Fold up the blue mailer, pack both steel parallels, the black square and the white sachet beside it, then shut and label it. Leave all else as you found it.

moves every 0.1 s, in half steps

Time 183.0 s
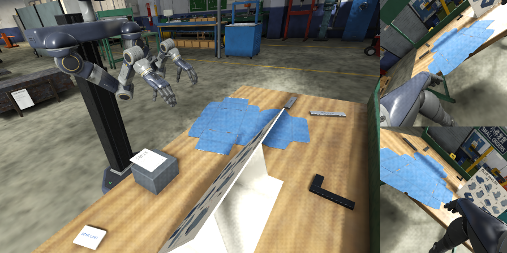C532 R461590459500600500588500452096t515488623i521606624m504606625r487607622l472604602e398592508 L483598543500600500412500548096t515512623i521394624m504394625r487393622l472396602e432597607

R498498499 L498498499
R498496499 L498494499
R496486498e500486500 L498486499e500486500
R496472498e498472499 L496472498e496472498
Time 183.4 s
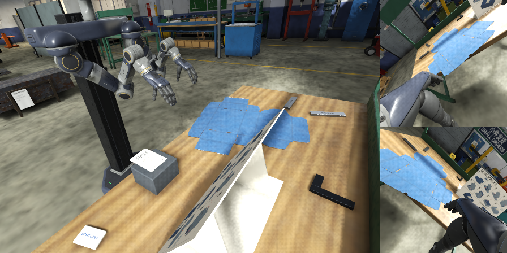C532 R461588459499600500588501452096t515488623i521606624m504606625r487607622l472604602e399591508 L483596543499600500412499548096t515512623i521394624m504394625r487393622l472396602e432596607

R496460500e498462499 L496460500e498462499
R496452500e504456500 L496450500e508456501
R498448499e508452501 L498448499e513452501
R498454499e504456500 L498454499e506456501
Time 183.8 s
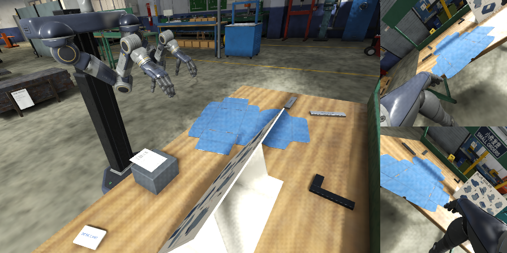C532 R461578459500600500588500452096t515488623i521606624m504606625r487607622l472604602e400581509 L483585543500600500412500548096t515512623i521394624m504394625r487393622l472396602e434587607

R498460499e500460500 L498458499e500460500
R498460499e500460500 L498460499e498460499
R498456499e502458501 L496456498e502458501
R496456498e502458501 L496456500e502458501
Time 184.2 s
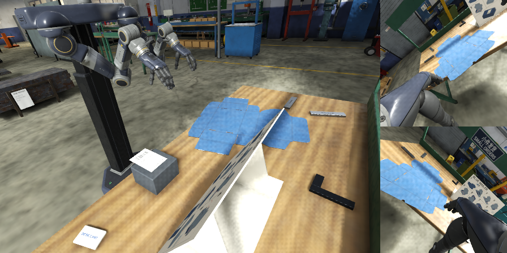C532 R461570459500600500588500452096t515488623i521606624m504606625r487607622l472604602e400572509 L483577543499600500412500548096t515512623i521394624m504394625r487393622l472396602e434577607

R496460500e498460499 L498460499e498460499
R497458501e500460500 L498458499e500460500
R498460499e500460500 L498458499e500460500
R496460498e500460500 L496460498e498460499
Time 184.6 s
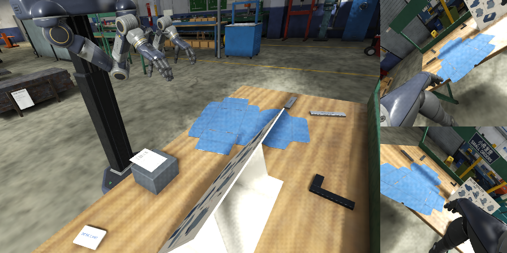C532 R461561459500600500588500452096t515488623i521606624m504606625r487607622l472604602e400563509 L483568543500600500412500548096t515512623i521394624m504394625r487393622l472396602e434568607

R496464498e496462498 L496464498e494462499
R496472498e492468499 L496472500e486468498
R498486499e494482499 L497484501e490482498
L498494499
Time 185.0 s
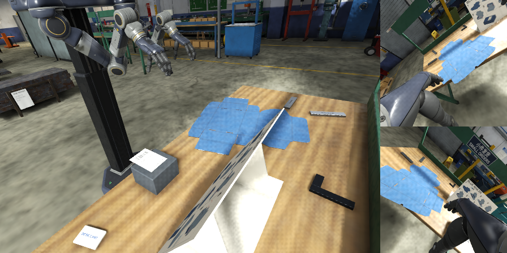C532 R461555459500600500588500452096t515488623i521606624m504606625r487607622l472604602e398556508 L483562543499600500412499548096t515512623i521394624m504394625r487393622l472396602e432562607

hold
hold
hold
hold
B503501501
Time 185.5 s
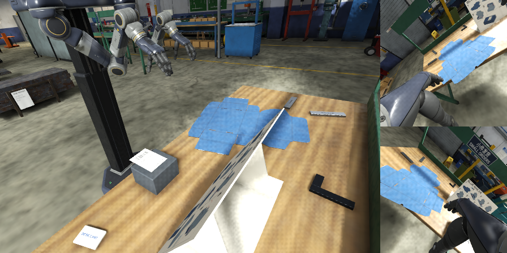C532 R461555459500600500588501452096t515488623i521606624m504606625r487607622l472604602e398557508 L483562543499600500412499548096t515512623i521394624m504394625r487393622l472396602e432562607

R496498500 B510502502
B519504504
B529506507
B537508509
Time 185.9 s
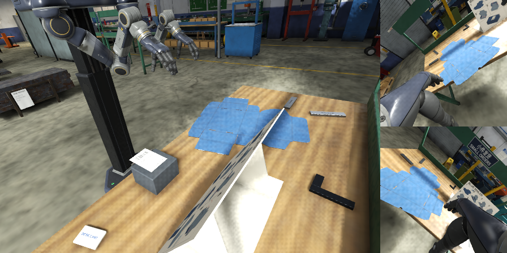C532 R469554459500600500588500453096t515488623i521606624m504606625r487607622l472604602e406557507 L490562543500600500412500547096t515512623i521394624m504394625r487393622l472396602e439562606

B544510511
B549511512
B553511513
B555512513
